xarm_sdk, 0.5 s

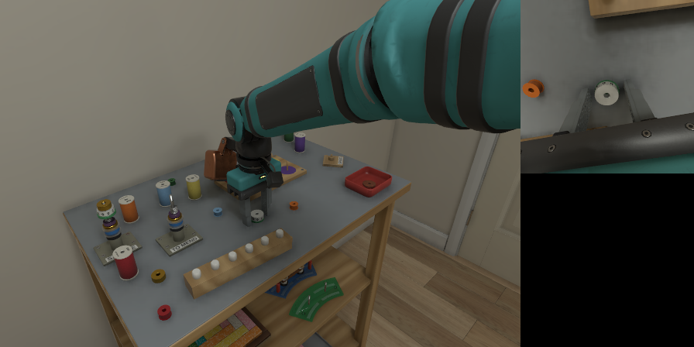R 645 -163 12, 0 0 -100, 0 100 0, 45. Camera 183 214 456, 66 -56 -50, -66 -75 -3
arm.set_servo_cartesian([644.9, -162.7, 12.0, -180.0, -0.1, 179.9])
arm.set_gripper_position(346)

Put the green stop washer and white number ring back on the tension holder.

arm.set_servo_cartesian([644.5, -162.8, 11.8, -179.7, 0.2, 179.9])
arm.set_gripper_position(223)
